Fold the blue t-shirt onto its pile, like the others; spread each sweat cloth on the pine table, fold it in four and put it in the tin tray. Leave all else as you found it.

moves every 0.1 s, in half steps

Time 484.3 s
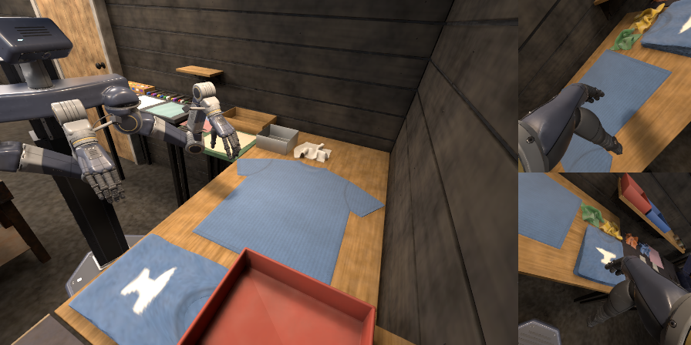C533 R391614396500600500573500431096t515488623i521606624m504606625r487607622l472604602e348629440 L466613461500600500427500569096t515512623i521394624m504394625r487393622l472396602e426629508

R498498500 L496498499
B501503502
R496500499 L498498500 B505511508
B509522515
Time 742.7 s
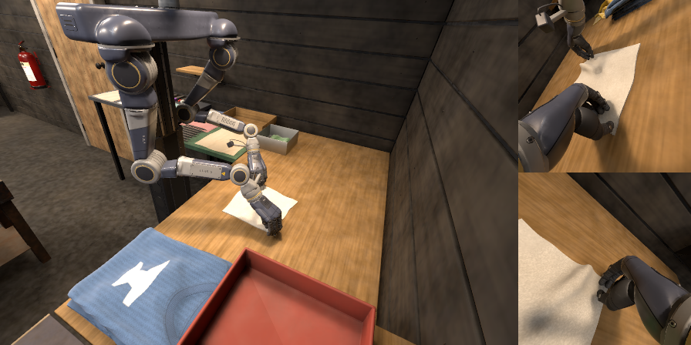C533 R517661406504600498589495454010t516536623i521560624m504562625r487558622l472560610e413608418 L499661473502600496470504595022t515472624i521435626m504435625r487434621l472432610e421594514

Rt500501500l500499500
Rt500499500i500501500r500499500 Lt501504500i500498499m500498500r500498500l500499500
Rt500498501l500499500 L498488500t501506500i500497499m500497500r500497500l500498500
Ri500501501 L500470498t501506501m500498500r500498500
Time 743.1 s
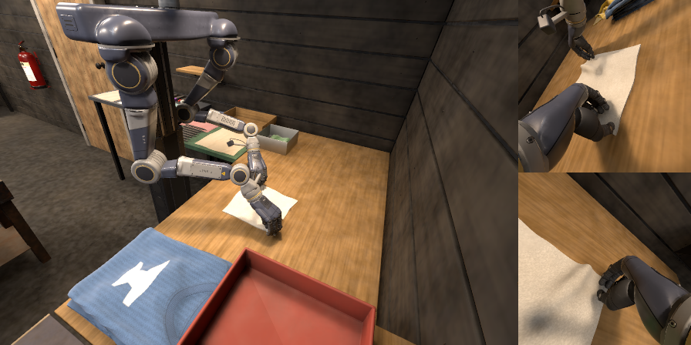C533 R517661406504600498588495454009t515537623i521560624m504561625r487557622l472559610e413608418 L499660473502600496470504595026t515474624i521433625m504433625r487432621l472431610e420594514

Rt500497501i500501501 L512460492500498500500t500503500i500498500m500499500r500499500l500498500
Rl500499500 L525460485502496502500t500499500i500499501
R498502500r500499500 L547466470504494503500t499498500i500500501
L566474456504494501500
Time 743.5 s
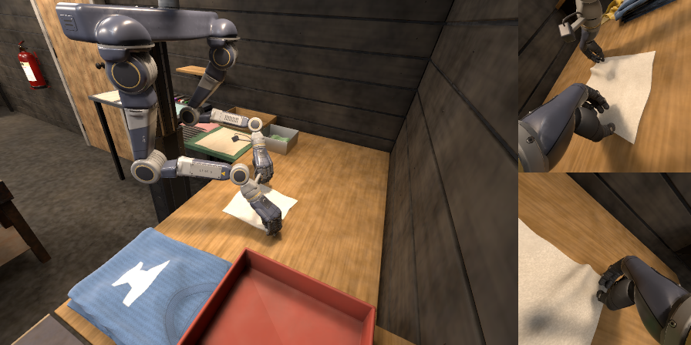C533 R517661406504600498588495454010t515535623i521560625m504561625r487557622l472559610e413608418 L505652470501600498468502595029t516476625i521431625m504432625r487431621l472429610e425597514

L573484449504492501500
L574492447502492500500t500499500
L571498451498492500500
L568504452496494497500
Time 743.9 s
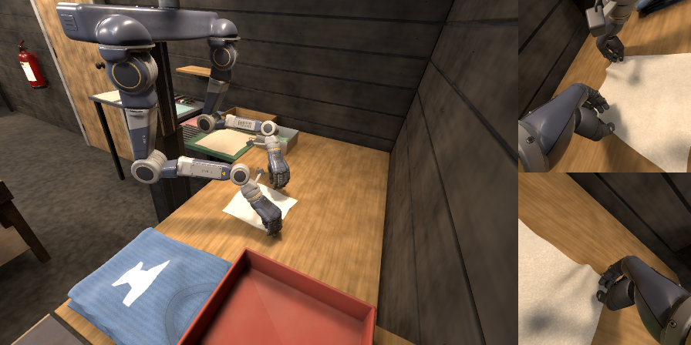C533 R517661406504600498588495454011t515535624i521560625m504561625r487556622l472558610e412608418 L522650458500600500462500593028t515475625i521432626m504432625r487431621l472429610e445605514

L564510453496494497500
L562516455496494497500
L550516463496494497500
L536514474
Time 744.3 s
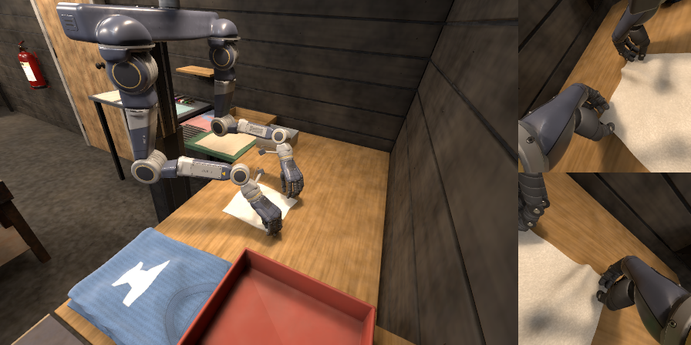C533 R517661406504600498588495453011t515535624i521560625m504561625r487556622l472558610e412608418 L536654448501600498458503591028t515475625i521432626m504432625r487431621l472429610e460608514

L517520485498498500500
L505528495
L498528500
L498520502
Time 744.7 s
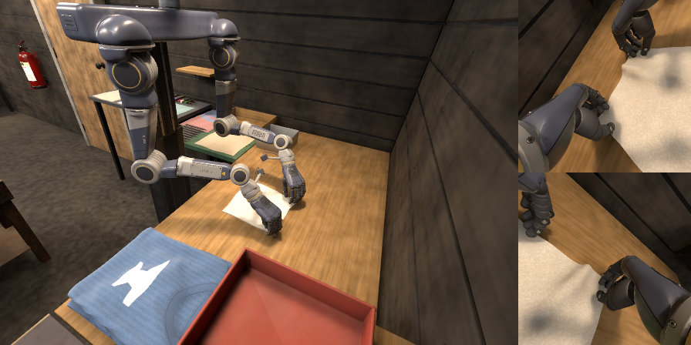C533 R517661406504600498588495454011t515535624i521560625m504561625r487556622l472558610e412608418 L538659447501600497457503590028t515475625i521432626m504432625r487431621l472429610e464608513

L498514500
L498510500
L499506504
L500502508500502498500
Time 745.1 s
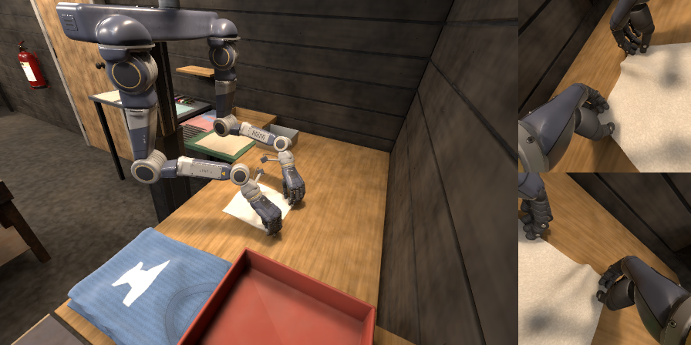C533 R517661406504600498588495454011t515535623i521560625m504561625r487556622l472558610e412608418 L538661447501600497458503591027t516474625i521432626m504432625r487431621l472429610e463608513

L504502513500504500500
L507502518500504500500t499501500
L506502520500506500500
L506502522500506500500
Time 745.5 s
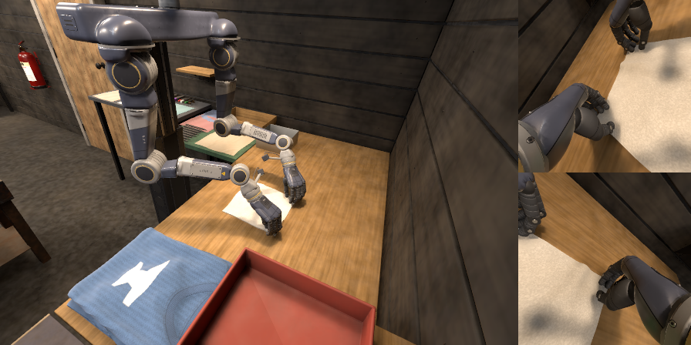C533 R517661406504600498588495454011t516535623i521560625m504561625r487556622l472558610e412608418 L539661450501600497461503592026t516473624i521432626m504432625r487431621l472429610e464608513

L508502522500506500500t499503500
L506502522500506500500i501500500
L506502520
L503502515500504500500
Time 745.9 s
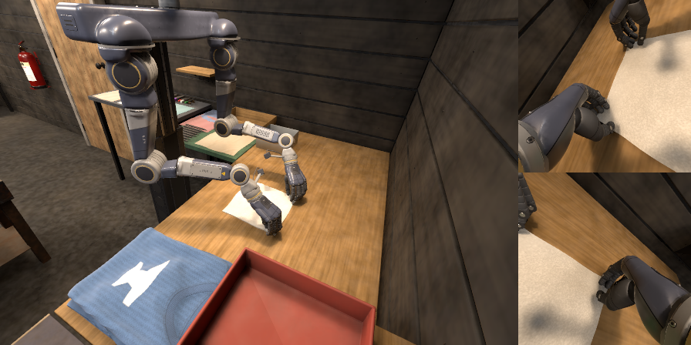C533 R517661406504600498588495454011t516535624i521560625m504561625r487556622l472558610e412608418 L541661454501600496464504593027t516473624i522431626m504432625r487431621l472429610e464608513

L502502511t498504500
hold
Li499501499
Lt498503501
Lt498506501i499498499m500497500r500497500l500497500
R498490500t499498501i500501500m500501501r500501500l500501500 L497486504t498507501m499496500
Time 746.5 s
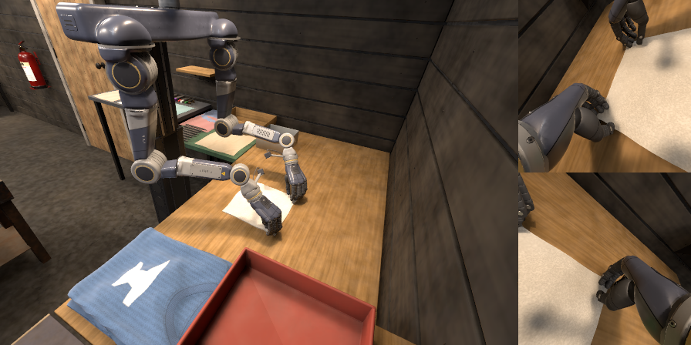C533 R517661406504600498588495454011t516535624i521560625m504561625r487556622l472558610e412608418 L541661454501600496466504594028t515474624i521432625m504432625r487431621l472429610e465608513

R496472501t499497501i500502500r500504500l500504500 L495468505t498507501i500497500m499496500
R489456506500498500500t500492500i500507500m500506500r500508499l499510500 L486454508500492502500t500504500i500496501m500496500r500496500l501497500
R477450512502496500500t500498500i500502500m500501500r500506500l500506500 L478450510500484502500t501500500i500497501m500498500r500497500
R459454523506494501500t500492500i500508500m500508500r500510500l501509500 L464456517501476504500t501502499i500495500m500496500r500495500l500495500
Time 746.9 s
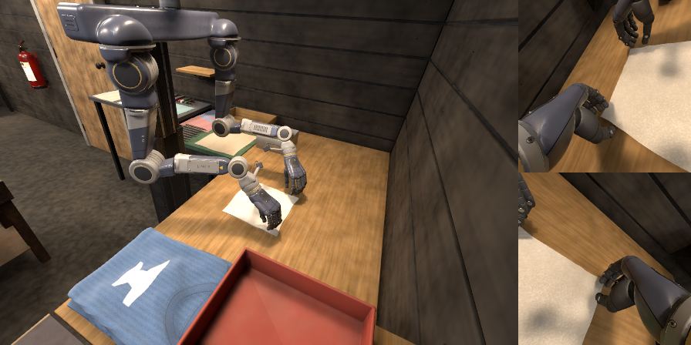C533 R515653407504600499589496455021t515529624i521565625m504565625r487563621l472566610e410607417 L539652456501600496460504591040t514481625i521427625m504426625r487426621l473425610e460608513

R441460533508492502500t500498500i500501500m500502500r500504500l501503500 L448464525501470506500t501500500i500498500m500499500r500498500l500498500
R429470541510490500500t500492500i500508500m500508500r500509500l500509500e437488479 L437474529498468508500t501502500i500497500m500497500r500497500l500497500
R424480544510490500500t500499500i500501500m500501500r500502500l500502500 L431482531498468508500e408478492
R426492543506492499500t500492500i500508500m500507500r500508500l500508499 L428490533499468506500
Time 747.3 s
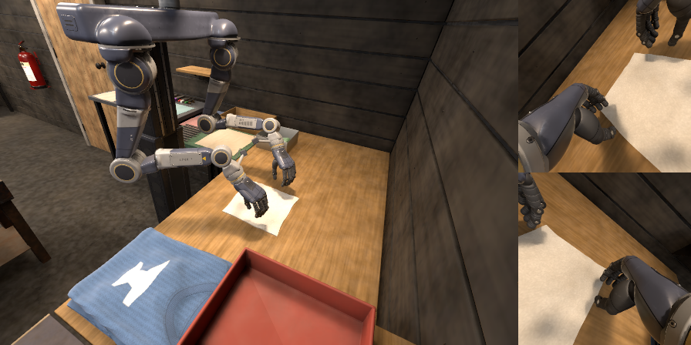C533 R502647415504600505592498460031t515524624i521570625m504570625r487570622l472573610e396605413 L528647461497600496442502581044t515482624i521424625m504424625r487423621l473421610e442604513

R431502541505496497500t500498500i500501500m500501500r500501500l500501499 L426498532497466504500t500501500
R435510542505496495500t500493500i500506500m500506500r500506500l500506500 L422510534494468501500
R437516543505496495500 L418516533494470501500e393430508
R446518536503496496500 L428518527494474501500e419436527
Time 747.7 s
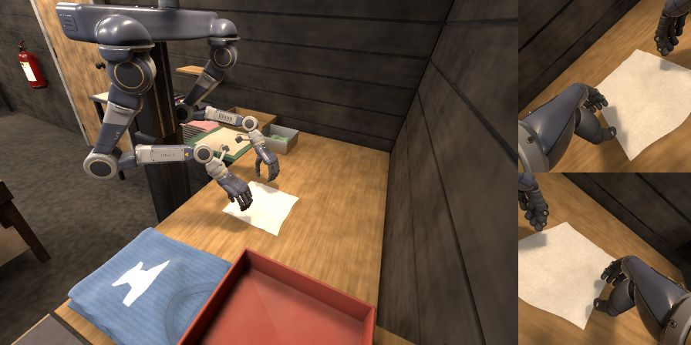C533 R485648425507599509593497464043t515518624i521576625m504576625r487576622l472579609e381598408 L509648469496599490421503561045t515483625i521423625m504423625r487422621l473421610e417592512

R460516527 L447516520496482501500e446450524
R479524514502500498500 L471526513498490502500
R495538505 L491540504500496500500
R500532500 L500532500
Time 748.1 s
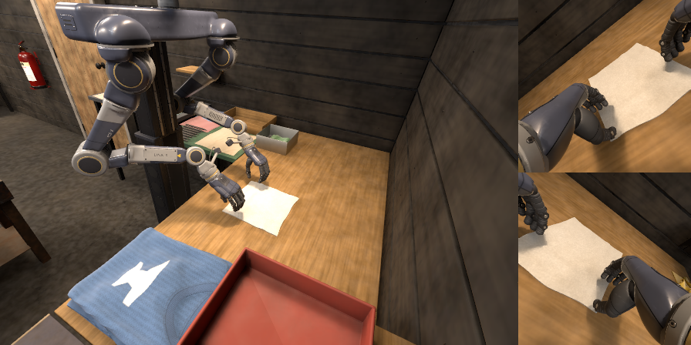C533 R480654429508599510593496464046t515516624i521577625m504577625r487577622l472580610e377595407 L501654472497599488416504554046t515484625i521423625m504423625r487422621l473421610e411585516

R502512500 L502512500
R500502500
hold
hold
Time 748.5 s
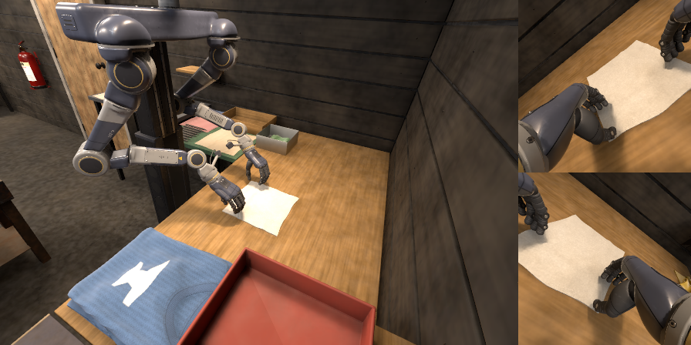C533 R480655429508599510593496464046t515516624i521577625m504577625r487577622l472580610e377595407 L501655472497599488416504554046t515484625i521423625m504423625r487422621l473421610e411585516

hold
hold
R500500498 L502502500
hold
hold
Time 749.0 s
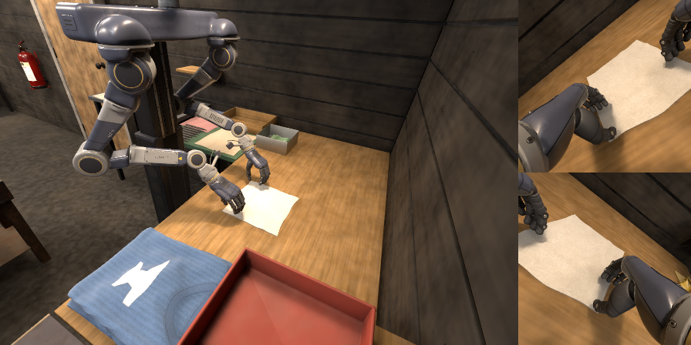C533 R480655429508599510593496464046t515516624i521577625m504577625r487577622l472580610e377595407 L502656472497599488416504554046t515484625i521423625m504423625r487422621l473421610e411586516

R502514502 L502514502
R503526505 L504526503
R504524503 L504524503
R502518500 L500518500
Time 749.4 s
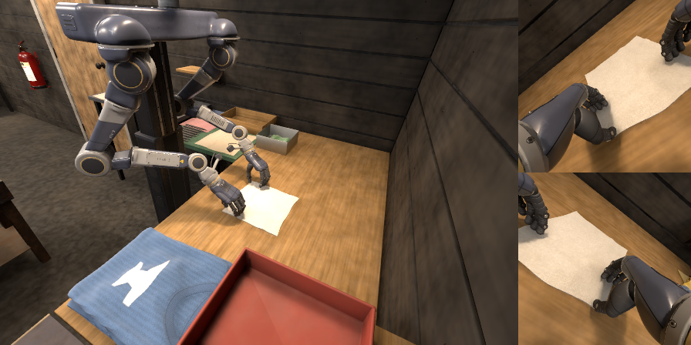C533 R480660429508599511593496465046t515516624i521577625m504577625r487577622l472580610e378596408 L502660472497599488416504554046t515484625i521423625m504423625r487422621l473421610e413587517

R500512500 L498512500
R498506500 L498506500
R498504500 L498506500
hold
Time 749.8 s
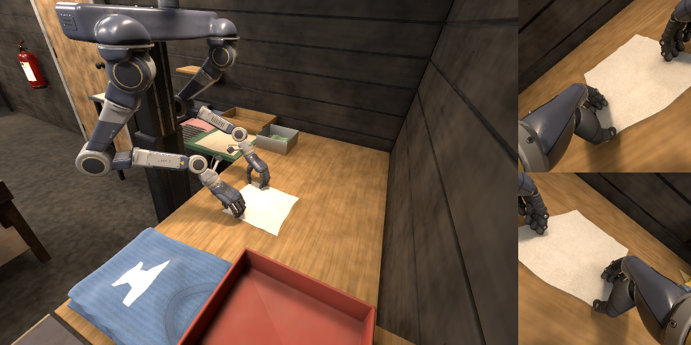C533 R480661429508599510593496465046t515516624i521577625m504577625r487577622l472580610e378596408 L502661472497599488416504554046t515484624i521423625m504423625r487422621l473421610e413587517

Lm501500500
Rt500501500r500497500l500497500 Lr500503500l500502500
Rt500507500i500497500m500498500r500494500l500494500 Lt501493499i500503500m500501500r500506500l500505500
R500504500t501513498i500494499m500497499r500495500 Lt501486498i500507499m500503500
Rt501517497i500492499m500495499 Lt501482497i500509499m500505499
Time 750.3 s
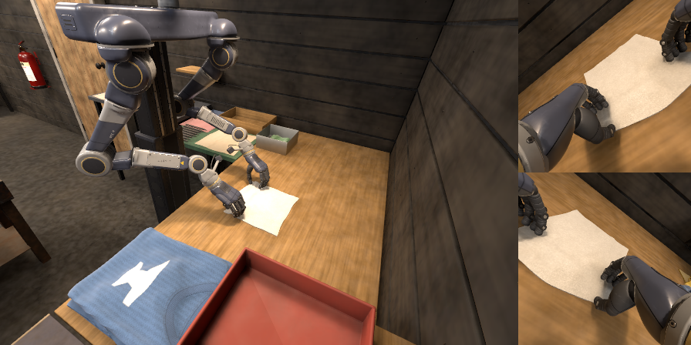C533 R481661429508599510593496464035t516525623i521573625m504576625r487572622l472574610e378596408 L502661472497599488416504554034t516475623i521428625m504424625r487428621l473425610e413587517

Rt501515497i500493499m500495499r500497500l500497500 L500504500t501485497i500508499m500506499r500503500l500503500
Ri500494499m500495499r500497500l500497500 Lt500491498i500506499m500506499r500504500l500505500
R500502500498500500500t500506499i499495499m500495500r500496500l500496500 L500502500i500505499m500505500r500505500l500506500
Rt500503500m500496500r500496500l500496500 Lt500499501i500503500r500504500
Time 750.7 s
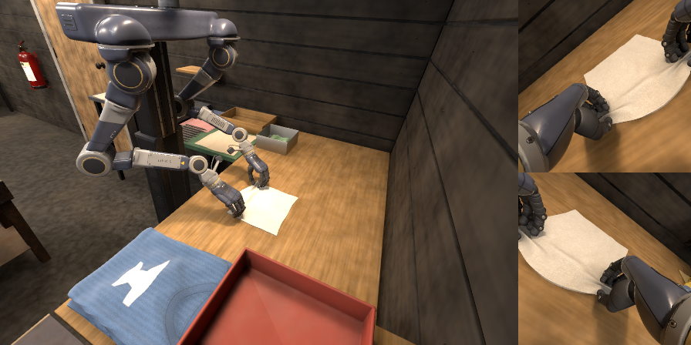C533 R481661429509599510593495465017t516536621i521566624m504571624r487569622l472571610e378596408 L502661472497599488416504554017t516464621i521435624m504430624r487432621l472430610e413588517

Rt500503500i500497500m500496500r500496500l500496500 L500502500498500500500t500498500i500502500m500503500r500504500l500503500
R500502500t500503499i500497500m500496500r500496500l500497500 Lt500497500i500502500m500504500l500503500
R502502500500500498500t500504499i500496500m500496500r500497500l500497500 L500502500t500495499i500504500m500504500r500503500l500503500
Rt500505499i500496500m500496500r500497500 L500502500500500500500t500495499m500504500l500503500
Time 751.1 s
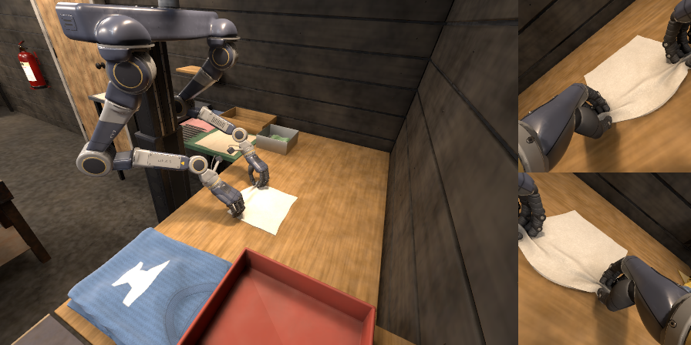C533 R481661429510599509593494465010t517539621i521563624m504566624r487564622l472566610e378596408 L503661472498599487416505554009t516461621i521439624m504434624r487436621l472434610e414588517

R500502500t500505499i500496499l500498500 L500502500500500498500t500495499i500504499m500504500r500503500l500503500
R500502500500500500500t500505499i500495499m500496500r500497500l500497500 L500502500498500498500t500495499i500504499m500505500r500503500l500503500
R500502500498500498500t500505499 L500502500t500495499i500504499r500503500
R500502500t500505498i500495499r500498500l500497500 L500502500i500504499m500504499r500503500l500502500
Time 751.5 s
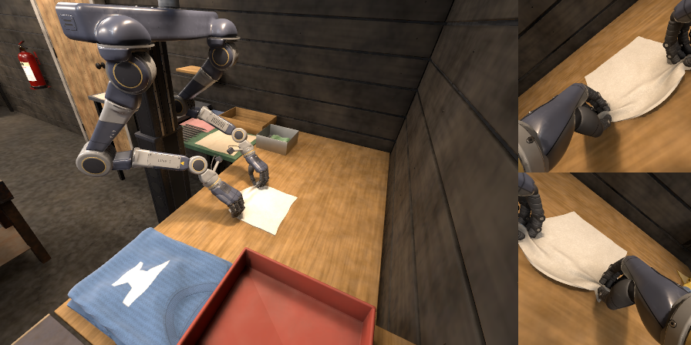C533 R481661429511599509593493465006t517542621i521561624m504563624r487562622l472564610e378596409 L503661472499599486416507554005t517459621i521440624m504437624r487439621l472437610e414588518

R500502500t500505499i500495499m500497500r500498500 L500502500498500498500t500494498i500505499m500504499l500502500
R502502500500500498500i500494499r500498500l501498500 Lm500504499r500502500
R500502500498500498500t500506498m500497499r500498500 L500502500498500498500l500502500
R500502500498500498500t499507498i500493498m500497499r500498500l500498500 L502502500498500498500i499506498m500504499
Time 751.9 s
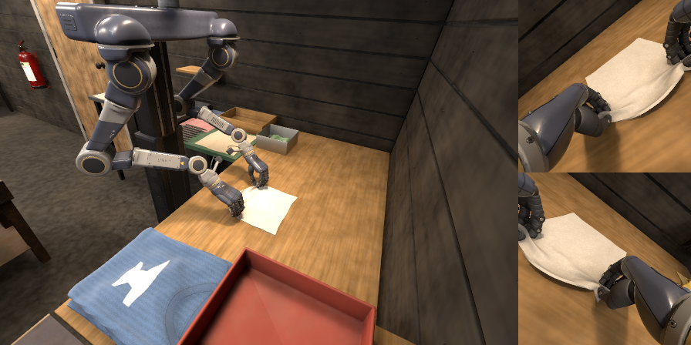C533 R482661429512599508593491465004t517542621i521560625m504561624r487559622l473561610e378596409 L503661471501599485416509554004t517459621i521441624m504438624r487442621l472440610e414587519

R500502500498500498500m500497499r500498500 L500502500498500498500t500493497r500501500
hold
Rm500498500l500499500
Rt499507497r500499500 Lt500493498r500501500
Ri499492498
Rm500497499r500499500l500499500 Ll500501500
Lt500492497m500504499
R500504500500500500500t500508497r500499500 Li500507498r500501500
hold
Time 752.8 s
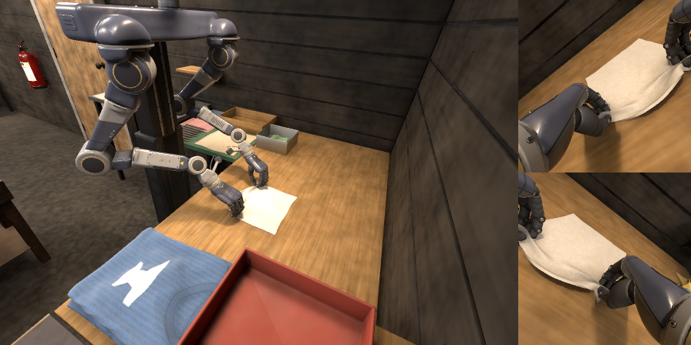C533 R482661429514599508593490465002t517542622i520560625m504559624r487556622l472558610e378596409 L503661471502599485416510554003t516458622i521441624m504439624r487443621l472441610e414587520

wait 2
Rt500509497r500499500
Ll500501500
hold
Rl500499500
R500500498i500491498 L502498500500500502500
R500494498501500504500 L502492500501500504500
R503484496503500507500i500491497m500497499 L504482499503500507500
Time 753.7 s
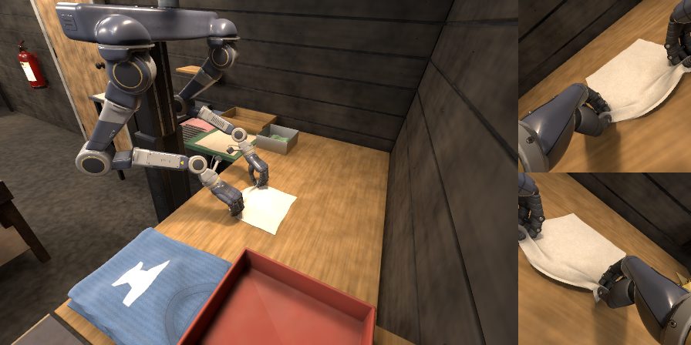C533 R482660429512599508593491465002t517542622i521560625m504559624r487556622l472557610e378596409 L503661471501599485416509554003t516458622i521441624m504439625r487444621l472442610e414588519

R507472497504500509500t500510497r500499500 L507472497504500509500
R511464494508500514500l500499500 L509464494508500512500
R514460491507500516500t500510496m500497499 L514460491507500516500
R518458489507500516500t500510496i500490497r500499500 L520458490507500518500m500503499r500501500
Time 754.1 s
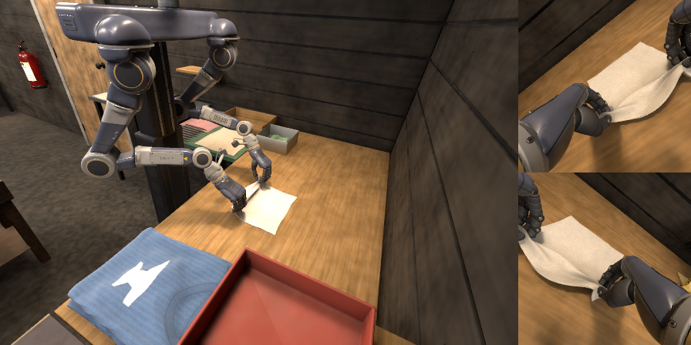C533 R484653427503599513594502465002t517542622i521560625m504558624r487555622l472557610e382598408 L505653470492599489416499554003t516459622i521441624m504440624r487444621l472442610e416590513

R525460489509500516500 L525460489509500516500
R529464485509500516500 L529464487509500516500t500491497i500507498e565544500
R532466482507500516500m500497499 L534468484507500518500e580550509
R534472480507500518500l501499500 L534474480507500518500m501503499
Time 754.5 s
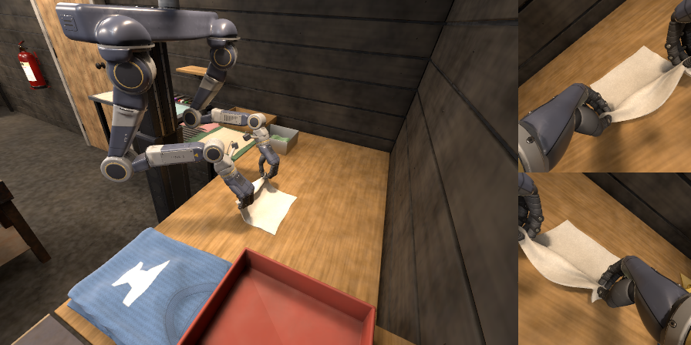C533 R490645424491598519593515465002t517542623i522559625m504558624r487554622l472556610e393604412 L511645467479598496417485553003t516459622i521442625m504441624r487445621l472442610e429599512

R537478479509500518500t500511496 L536480481509500516500i500507498l500501500
R537484477509500516500m501496499r500499500 L539484479509500516500t500490496m500504499r500501500
R537490477507500516500 L539490477507500516500i500507498
R537498477507500516500i499490497 L537496479507500516500i499507498
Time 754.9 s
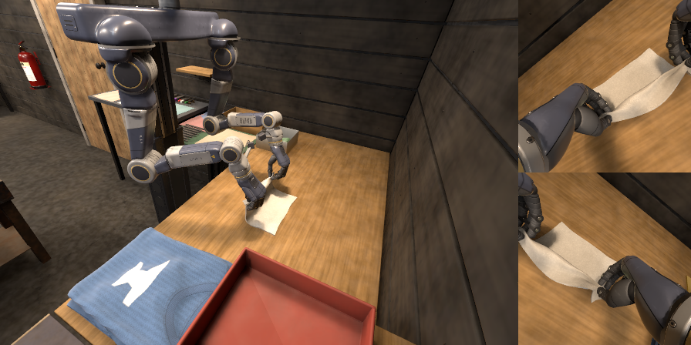C533 R499641419477594526589531467001t517542623i522559625m504557624r487553622l473555609e410607418 L520642462466594503420469551002t516459622i521442625m504442624r487445621l472443610e451607513

R537504479507500516500t500512495 L537502479507500516500t500489496
R535508478507500516500l500499500 L536508481507500516500i499508498
R532514480507500516500r500499500 L534514482509500518500r500501500l501501500
R530522481507500516500t500513495 L532522482509500516500m501504499
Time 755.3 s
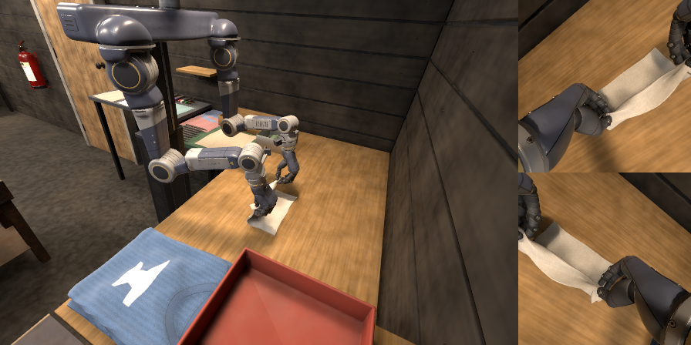C533 R506644414466588532584544469001t517541623i521558625m505557624r487553622l473555609e426607420 L528644458453588509425455549002t516460623i520443625m504442624r487446621l472444610e472607514

R528526483507500516500 L528526483507500516500t501487495
R523530484507500516500m500497499 L523530486507500516500
R519536487507500516500e552486504 L518534489508500514500i500508497l500501500
R512536490508502514500 L514536492506500513500
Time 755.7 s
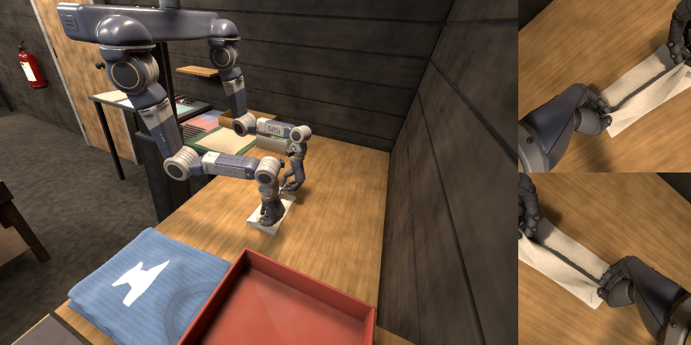C533 R511651411454581537578556473001t517541623i521558625m504556624r487552622l473554609e439604420 L533651455443581514431444546002t516460623i521444625m504442625r487447621l473445610e485605512

R507534495506500511500m500497499 L509534496506500513500r500501500
R503528496504500509500 L505528497504500509500
R502520498503500507500 L502520498503500507500
R500512498501500504500 L498512500
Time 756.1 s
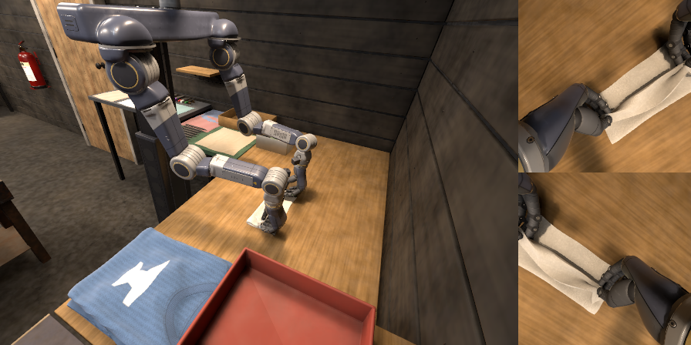C533 R512657411449576540574563475001t517541623i521558625m504556624r487552622l473554609e444603420 L534657454437576517436437544002t516461623i521444625m504443624r487447621l473445610e491603510

R498504500i499491497m500497499 L498504502502500500500
hold
hold
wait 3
R496498499
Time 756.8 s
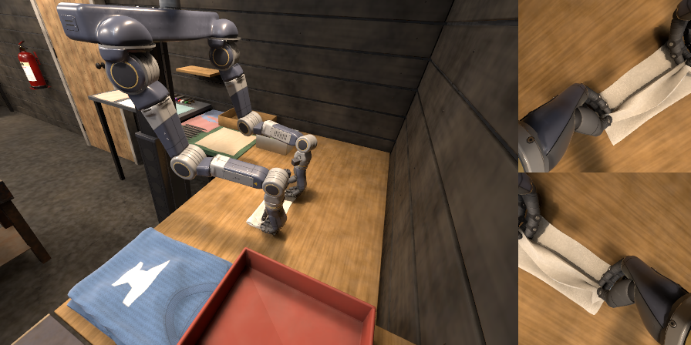C533 R512657411449576540574563475001t517541623i521558625m504556625r487552622l473554609e445602419 L534657455437576517436437544002t516461623i521444625m504443625r487447621l473445610e492603510

hold
hold
hold
R509500498494500489500t500512495m500498499 L507500495494500489500t500488496i500506498r500499500l500499500
R518502493488500477500t499504498i500496498m500501499r500504500l499504500 L514502491488500477500t500496499i500501499m499500500r500495500l499496500
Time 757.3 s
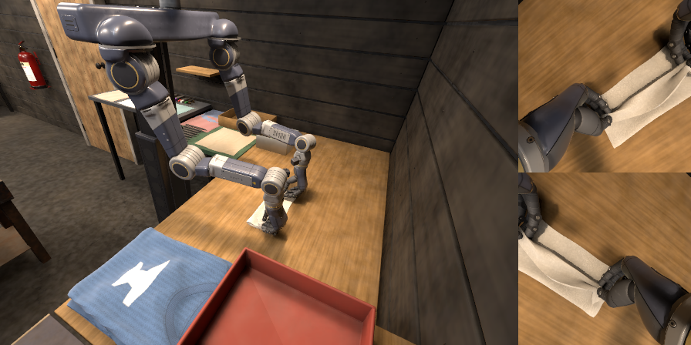C533 R513657410452578539576560474001t517541623i521558625m504556625r487552622l473554609e443603420 L535657454440578516434440545002t516461623i521444625m504443625r487447621l473445610e490603510

R518500493487500473500t499494501i500503500m500506501r500508500l500505500 L512500490487500473500t499505500i500495500m500496500r500491500l500495499
R514500492487500473500t498492501m500505501r500508500l500506499 L512500490487500473500t499508501i500495500m500496500r500491500l500494499
R514500492487500473500t498487501i500508500m500508501r500509500l499510500 L514500492487500473500t498512501i500492500m500493500r500492500l500493500
R516500493487500473500t499493500i500504500m500503500r500505500l500507500 L516500491485500473500i500495501l500492500
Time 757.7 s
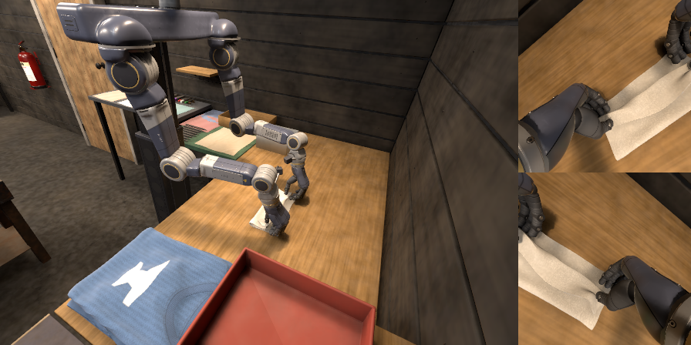C533 R518658408471591529587538468018t515531624i521563625m504563625r487563622l472564609e436605420 L540658451460591506423462551018t515470624i521436625m504436625r487436621l472437609e482606512

R518498493487500473500t500493500i500506500m500505500r500507500l500508500 L516500491485500473500t500506501i500495501m500495501r500495500l500492500
R516498493487500473500t500497500 L516498493487500473500t500503500l500495500
R514500492487500473500r500503500 L514498492487500473500
R514500492487500473500 L512500492487500475500
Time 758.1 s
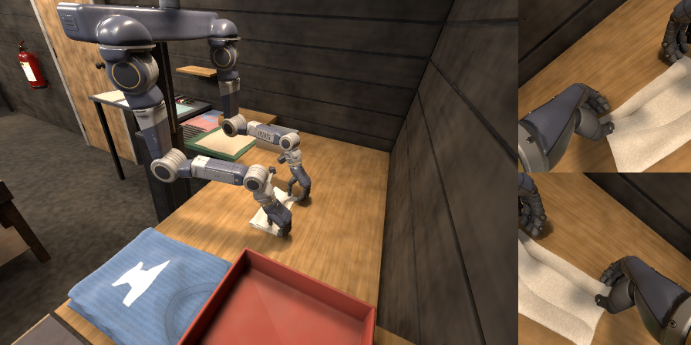C533 R523658406490598519593516466026t515527624i521567625m504567625r487568622l472570609e428607420 L544658449479598496417484554026t515474624i521433626m504433626r487432621l472430609e473607513

R514500492 L514500492493498484500
R516498491499500496500 L516498491
R520500490 L518500489
R520500490 L518500489
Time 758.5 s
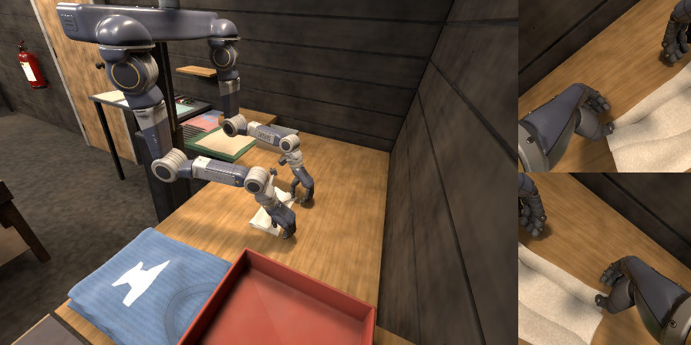C533 R527659404494598517593511465026t515527624i521568625m504567625r487568622l472570609e428607420 L549659447483598494416489553026t515474624i521433626m504433626r487432621l472430609e474607513

R518498489 L518498489
R516498491 L518498491
R518498491 L518498491
R520496490t500498500i500502500m500502500r500502500l500502500 L518496489t500502500i500498499m500498499r500498500l500498500
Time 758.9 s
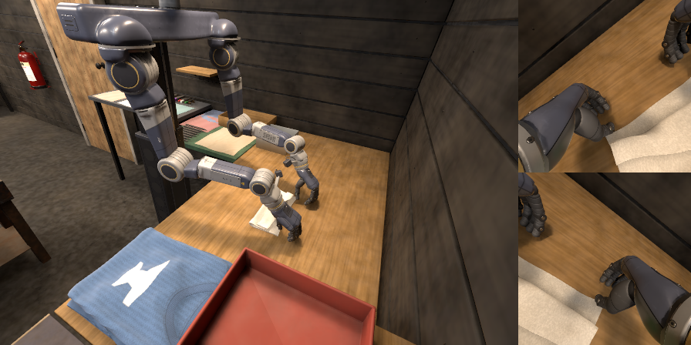C533 R532658401495598518593511465026t515526624i521568625m504567625r487568622l472570609e434606420 L553658444483598494416489553026t515474624i521433626m504433626r487432621l472430609e479606512

R518490489 L518490489
R516480491t500496500i500503500m500504500r500504500l500504500 L518480491t500503500i500496500m500496500r500496500l500496500
R509468494 L509468496
R502456498t500496500i500504500m500504500r500504500l500504500 L502456498t500504500i500496500m500496500r500496500l500496500
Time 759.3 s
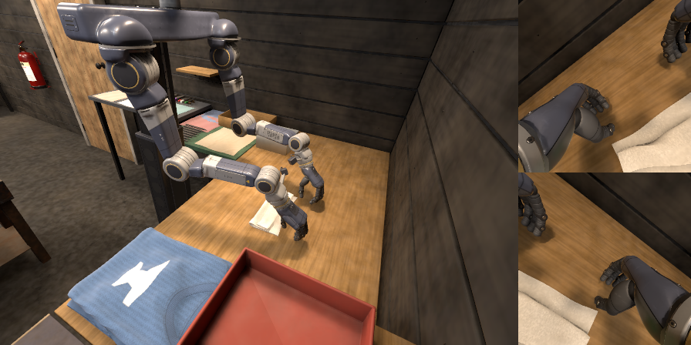C533 R535653399495598517593511465033t515523624i521571625m504571625r487572622l472574609e438605420 L556653443483598494416489553033t515477624i521429625m504429625r487428621l472426609e484605511

R495448503i500503500 L496448501
R491448504 L491448504e507498507
R491466504 L491466504
R495488503500500500500
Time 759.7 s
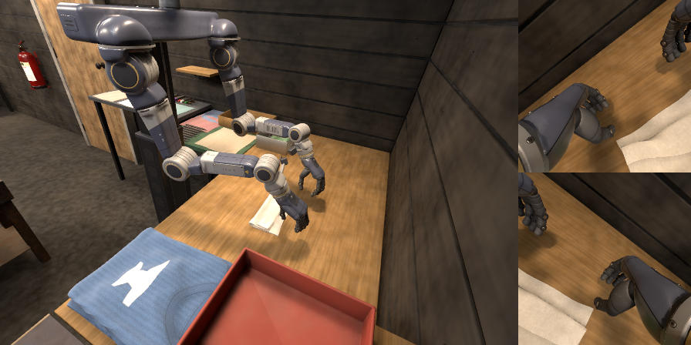C533 R534644400495598517593511465038t515521624i521573625m504573625r487574622l472576609e438605420 L555645443484598494416489553038t515480624i521427625m504427625r487426621l472424609e485605512

hold
hold
R482502507497500495500t500502500i500497500m500497500r500497500l500497500 L487502506497502495500t500497500i500503500m500503500r500503500l500503500
R464506515496500489500t501505500i500498500m500498500r500494500l500495500 L471504515494502491500t501496500i500501500m500501500r500505500l500505500
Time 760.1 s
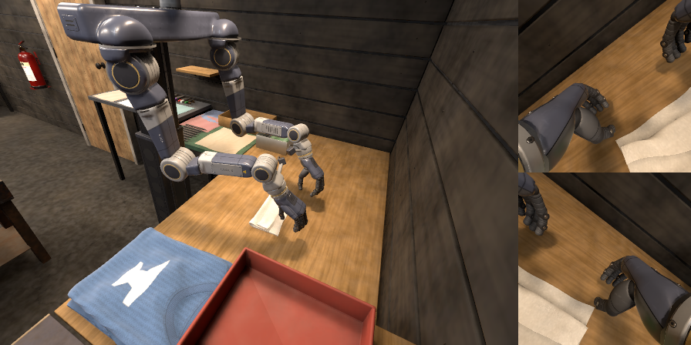C533 R532645401497599516593508465035t515522624i521572625m504572625r487573622l472574609e435605420 L554645444486599493416492554035t515478624i521428625m504428625r487428621l472426609e483605513

R446508526495500485500t500503500i500497500m500497500r500496500l500496500 L457508524492500486500i500502500m500502500r500503500l500504500
R435510530491500482500t500502500i500499500m500499500r500495500l500495500 L448510527491500484500t500496500i500504500m500504500r500505500l500505500
R431512531491500482500t501507499i500496499m500497499r500496500 L444510528491500482500t500497500r500504500
R433512532493500482500t500503500i500495500m500495500r500494500l501495500 L446512528491500482500t500497500i500504500m500504500r500505500l500505500
